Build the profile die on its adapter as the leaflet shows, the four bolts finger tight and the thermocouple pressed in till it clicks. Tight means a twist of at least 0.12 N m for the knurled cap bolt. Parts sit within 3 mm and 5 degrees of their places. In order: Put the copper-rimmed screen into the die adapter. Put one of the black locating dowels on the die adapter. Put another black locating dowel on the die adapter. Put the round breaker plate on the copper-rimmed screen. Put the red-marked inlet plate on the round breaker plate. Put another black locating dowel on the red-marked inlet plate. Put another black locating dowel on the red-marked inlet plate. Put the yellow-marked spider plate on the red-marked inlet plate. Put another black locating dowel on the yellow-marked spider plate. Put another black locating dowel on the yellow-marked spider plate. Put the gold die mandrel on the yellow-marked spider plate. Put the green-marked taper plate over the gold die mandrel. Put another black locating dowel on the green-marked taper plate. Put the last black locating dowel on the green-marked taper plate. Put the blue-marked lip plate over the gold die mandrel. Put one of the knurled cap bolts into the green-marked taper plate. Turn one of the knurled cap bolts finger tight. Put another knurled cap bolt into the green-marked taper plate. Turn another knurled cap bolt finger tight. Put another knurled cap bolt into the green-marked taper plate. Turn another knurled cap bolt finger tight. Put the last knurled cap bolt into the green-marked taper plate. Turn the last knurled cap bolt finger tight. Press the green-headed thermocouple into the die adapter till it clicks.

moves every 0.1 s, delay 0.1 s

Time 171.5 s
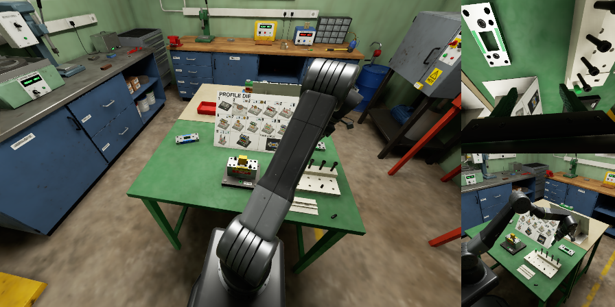C544 R597637417467594506480499402076e555541352

R540518545496501478500
R534527539497500480500
R521529524498500487500
R508525510499500494500
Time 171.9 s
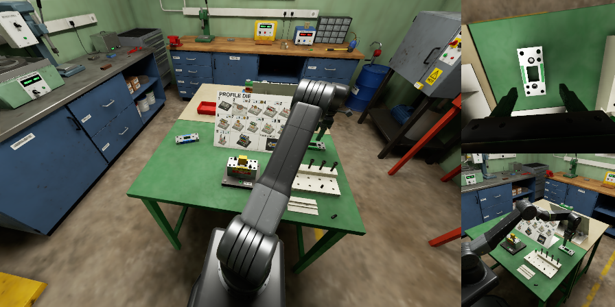C544 R613645434497600500479500402076e556558366

R501515502
hold
hold
hold
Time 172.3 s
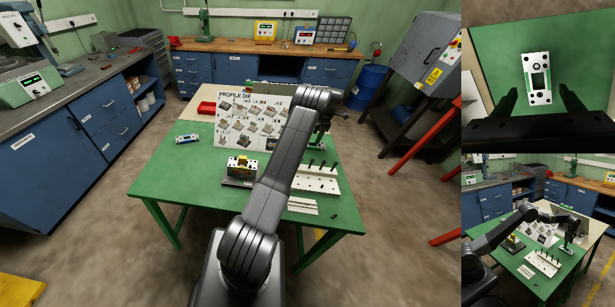C544 R615650436500600500479500402076e557563369

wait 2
R499508499500499500500
R498518499
R498526499501499500500
R498527499
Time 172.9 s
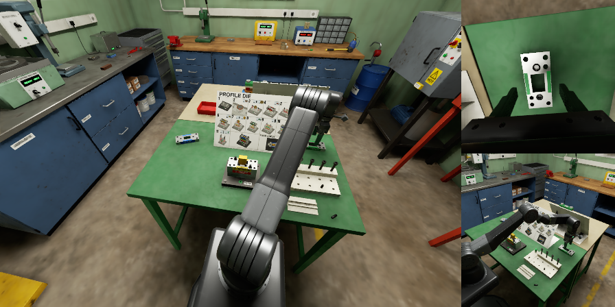C544 R615655436499600500480499402076e557565370

R499522499
R499516499
R499508499500499499500
hold
